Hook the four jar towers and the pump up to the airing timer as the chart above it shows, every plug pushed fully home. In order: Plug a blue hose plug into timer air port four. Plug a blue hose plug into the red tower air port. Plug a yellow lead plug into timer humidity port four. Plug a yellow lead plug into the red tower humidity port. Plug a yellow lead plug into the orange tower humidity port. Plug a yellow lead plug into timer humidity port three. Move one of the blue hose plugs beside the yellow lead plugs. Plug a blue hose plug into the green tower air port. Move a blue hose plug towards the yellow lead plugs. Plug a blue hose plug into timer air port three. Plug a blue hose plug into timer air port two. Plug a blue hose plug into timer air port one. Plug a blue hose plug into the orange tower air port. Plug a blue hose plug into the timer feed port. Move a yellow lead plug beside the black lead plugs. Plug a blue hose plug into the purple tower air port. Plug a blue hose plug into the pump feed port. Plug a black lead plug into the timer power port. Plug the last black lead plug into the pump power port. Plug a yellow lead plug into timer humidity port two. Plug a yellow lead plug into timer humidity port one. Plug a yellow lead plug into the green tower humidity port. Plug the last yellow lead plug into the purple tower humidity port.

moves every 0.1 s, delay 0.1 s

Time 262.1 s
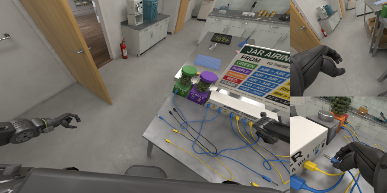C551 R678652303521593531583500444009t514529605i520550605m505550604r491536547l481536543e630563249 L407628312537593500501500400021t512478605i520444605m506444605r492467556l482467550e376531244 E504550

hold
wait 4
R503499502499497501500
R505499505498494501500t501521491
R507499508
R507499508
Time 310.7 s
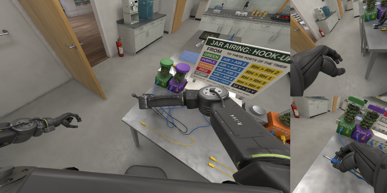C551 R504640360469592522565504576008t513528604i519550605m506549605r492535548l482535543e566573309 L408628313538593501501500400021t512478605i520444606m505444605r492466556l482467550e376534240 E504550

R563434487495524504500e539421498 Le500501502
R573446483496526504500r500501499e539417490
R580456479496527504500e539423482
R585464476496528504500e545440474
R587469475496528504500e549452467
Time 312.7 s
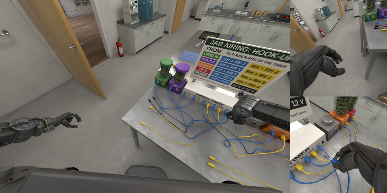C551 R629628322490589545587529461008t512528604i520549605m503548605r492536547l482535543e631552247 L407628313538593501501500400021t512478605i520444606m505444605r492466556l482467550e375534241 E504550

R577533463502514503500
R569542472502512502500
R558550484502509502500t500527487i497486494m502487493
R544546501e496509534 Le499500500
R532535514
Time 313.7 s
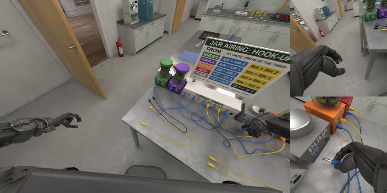C551 R663652315495587549577535447008t508528604i519547604m506550605r492536547l482535543e630559249 L408629313538593501501500400021t512478605i520444606m505444605r492466556l482467550e375535241 E504550

R499500500500500499500t505519493i499493497m499490495
hold
Rt504519493
R499499499500500500500m499490496
R500499499
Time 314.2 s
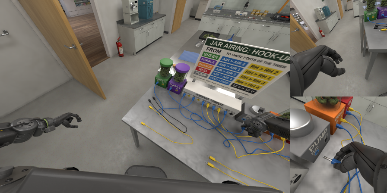C551 R663652315495587549578534447009t511528604i520548605m506549605r492536547l482535543e630559250 L407629313538593501501500400021t512478605i520444606m505444605r492466556l482467550e375535241 E504550

R500499499
hold
hold
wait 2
R499499499t504520493
hold
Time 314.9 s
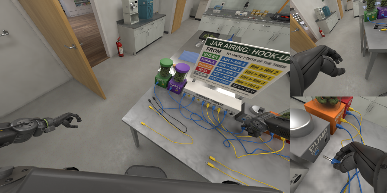C551 R663652315495587549578534447009t511527604i520548605m506549605r492536547l482535543e630559250 L407629313538593501501500400021t512478605i520444606m505444605r492466556l482467550e375535241 E504550

hold
hold
R503501502497501502500
R506501506495502503500
R508501509495501503500
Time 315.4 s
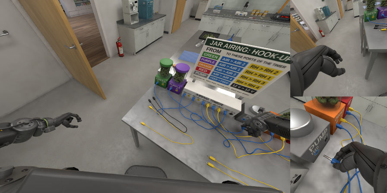C551 R663652315495588548577534446009t512528604i520549605m506549605r492536547l482535543e630559250 L407628313538593501501500400021t512478605i520444606m505444605r492466556l482467550e375535241 E504550

R507500510497501502500
R505499507t503523491i498489496m499490495
R503499504t503525489i498488495m499488494
Rt503520492i498490496m499491495
hold
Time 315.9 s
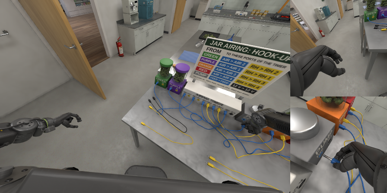C551 R666652318493589545576534444009t513528604i519549605m507549605r492536547l482535543e629561256 L407629313538593501501500400021t512478605i520444606m505444605r492466556l482467550e375535241 E504550

hold
Rt502520492m499491496
hold
hold
hold
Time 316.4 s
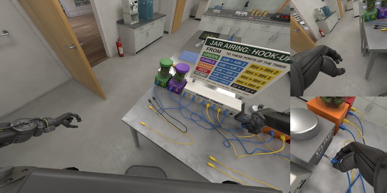C551 R666653319493589545576534444009t513528604i519549605m506548605r492536547l482535543e629561256 L407629313538593501501500400021t512478605i520444606m505444605r492466556l482467550e375535241 E504550

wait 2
R500498500501495500500
R501498501501490500500
R502498502501490500500
R503499503
R505499505
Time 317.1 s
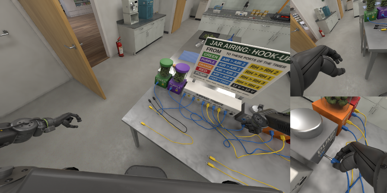C551 R666652319490589545580534450009t513528604i519549605m506548605r492536547l482535543e629561255 L407629313538593501501500400021t512478605i520444606m505444605r492466556l482467550e375535241 E504550

R505499507
R506499509t501520492i499491496
R506499510
R505499507
R503499504t501521491i499490496
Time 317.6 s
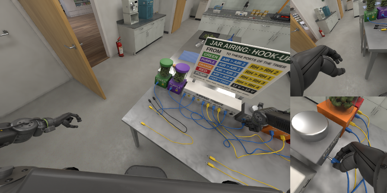C551 R668652322489589544580534451009t512528604i519549605m506549605r492536547l482535543e628562258 L408629313538593501501500400021t512478605i520444606m505444605r492466556l482467550e375535241 E504550

Rt503524490i499489496m498489495
Rt503526488i499488495m498488494
Rt504528487i499487495m498487493
hold
R501499502t505532483i497484493m500485491
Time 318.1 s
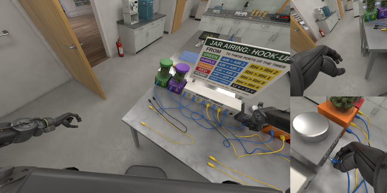C551 R669652323489589544581534452008t512528604i520549605m504548605r492536547l482535543e628562259 L408629313538593501501500400021t512478605i520444606m505444605r492466556l482467550e375535241 E504550

R501499504500503500500t508541473i496479490m501480488
R501500506499506500500t509542471i496478489
R502502506502505498500t509543471i498476488m501478487
R503503505505501496500t508542471
R504502504505496497500
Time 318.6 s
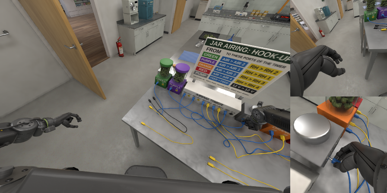C551 R670652324492589545579534448007t511529604i519549605m505549605r492536547l482535543e627563261 L408629313538593501501500400021t512478605i520444606m505444605r492466556l482467550e375535241 E504550

R505500505502493499500
R505499507497496503500
R504498509494501504500
R503499511496506503500
R503500512500508500500
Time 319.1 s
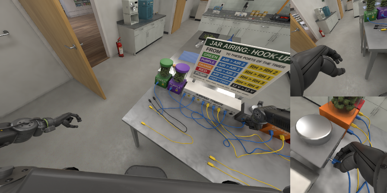C551 R671652325489589543580534450007t510528604i519549605m505548605r492536547l482535543e627564263 L408629313538593501501501400021t512478605i520444606m505444605r492466556l482467550e375535242 E504550

R504502513505505497500
R505503512507501496500e498501505
R505502509505496497500e499499504
R505501507502494499500
R504501507499496501500
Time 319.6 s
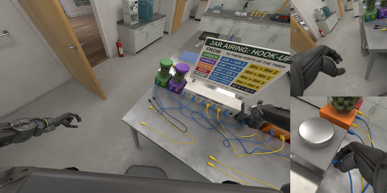C551 R672652328493588547579534449007t510529604i519549605m505548605r492536547l482535543e626564265 L408628313538593501501501400021t512478605i520444606m505444605r492466556l482467550e375535242 E504550

R503500508499500501500
R502501508499502501500
hold
hold
hold
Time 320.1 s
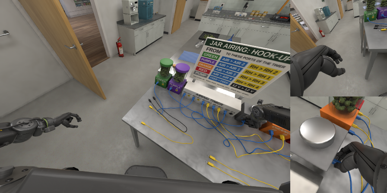C551 R672652328492589545578534448007t509529604i519548605m505548605r492536547l482535543e625564267 L408628314538593501501501400021t512478605i520444606m505444605r492466556l482467550e376534242 E504550

hold
R501500504t505525489i499488495m499488494
R501500500t501500500i500499500m500499500
R500500500t500499500i500501500m500501500
R500500500t500499500i500502500m501502500
R496501496502502499500t500500499i500503500m500502500
R492501493504503498500t500499499i500503500m500502499
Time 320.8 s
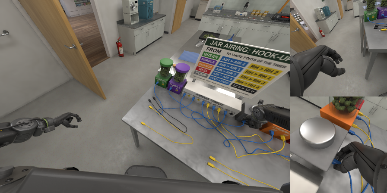C551 R672652327492589545579534448011t509526604i518549605m505550605r492536547l482535543e625563265 L408628313538593501501500400021t512478605i520444606m505444605r492466556l482467550e375534241 E504550

R492501492504503498500t502496500i501506500m500504500r500500502l500498502
R494500494503502499500t502497501m501504500r500499503l500499502
Rt502499501i501502500r500498506l500498505
Rt502503500i501498500m501497500r500498507l501499506
Rt502505500i501496500m500495500
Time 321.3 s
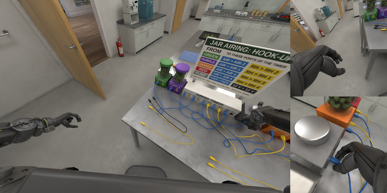C551 R670652325495587549578534447020t511523604i519556605m505555605r492535550l482534545e627562261 L407628313538593501501500400021t512478605i520444606m505444605r492466556l482467550e375534241 E504550

Rt501505500i500496500m500495500
Ri500496500m500495500
Rt500504500i500496500m500500499
R500499499t500499500i500497500
Rt502518493i498493497m499490495r500500499l500500499
